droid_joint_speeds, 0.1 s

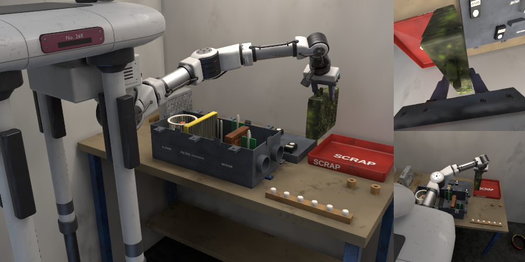R joints -3 102 89 58 -74 -83 -61, 932 -285 233, 49 4 -87, -8 100 0, 46. Torso joints 633. Base. Camera -447 -881 670, 70 61 -37, 65 -76 -2

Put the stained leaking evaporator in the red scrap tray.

[0.74, -0.25, 0.04, -1.25, 0.18, 0.26, 0.36, 0.67, -0.003, 0.000, 0.000, 0.00]
